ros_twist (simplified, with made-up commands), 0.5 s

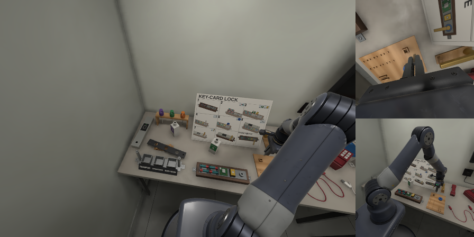R 484 -272 69, 1 0 -100, 100 -6 1, 6. Base. Camera 20 166 768, 67 12 -73, 17 -98 0

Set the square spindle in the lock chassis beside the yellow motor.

twist: {linear: {x: -0.138, y: 0.148, z: 0.067}, angular: {x: 0.01, y: 0.01, z: 0.09}}
gripper: {position: 0.000}
cmd_vel: {linear: {x: 0.000, y: 0.000}, angular: {z: 0.000}}
